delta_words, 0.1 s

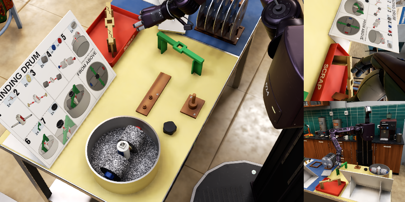R -30 1068 1007, -32 76 56, -87 -1 -49, 52, tips 13 7 105, 20 72 105, 6 72 106, -9 34 55, -18 34 49. Base. Camera 2060, -1 84 54, 100 1 0

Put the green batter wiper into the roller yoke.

R right 54 near 24 ccw 9 tipright 1 close 1t500500500i500500500m500500500r500500500l500500501 B500500500
